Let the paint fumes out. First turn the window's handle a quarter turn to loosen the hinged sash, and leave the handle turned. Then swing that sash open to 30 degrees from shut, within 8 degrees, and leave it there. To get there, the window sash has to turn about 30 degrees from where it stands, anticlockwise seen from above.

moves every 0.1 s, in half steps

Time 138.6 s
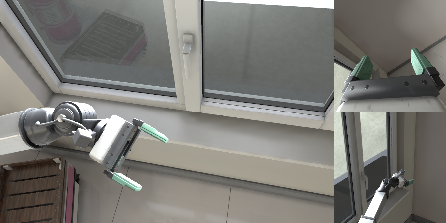C558 R478633306585507447447527419094e412635331

R500498500
R501500504500498498500
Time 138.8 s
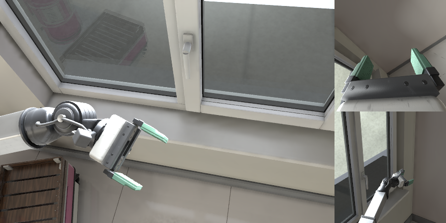C558 R478633306585507447448527419094e412635331

R505502513497494496500
R510504529495486493500
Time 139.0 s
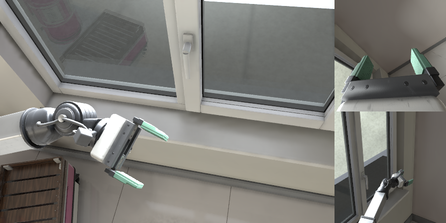C558 R478633308586505450450527418094e412636332

R513506546492476489500
R515508558489468488500
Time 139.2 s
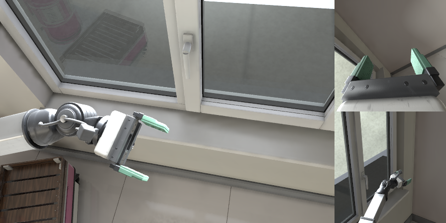C558 R480634313591499458460526412094e411639333

R517510564489466488500
R517512566489464488500
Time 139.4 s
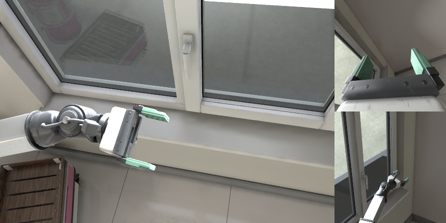C558 R481635320595494470472524407094e410643334

R517512566489464488500
R517512564489462488500
